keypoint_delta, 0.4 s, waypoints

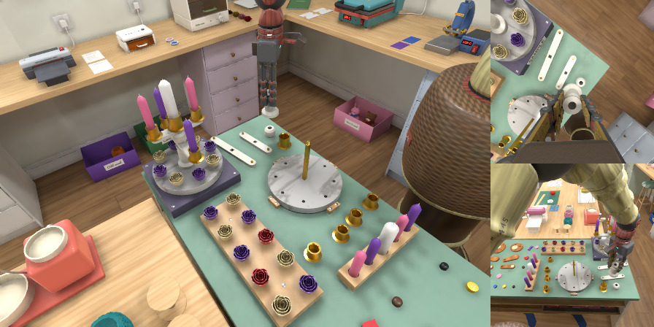R 43 456 753, -1 100 1, 28 -1 96, 34. Camera 639, -5 70 71, 100 7 0

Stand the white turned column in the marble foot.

R556444368504500506499500490
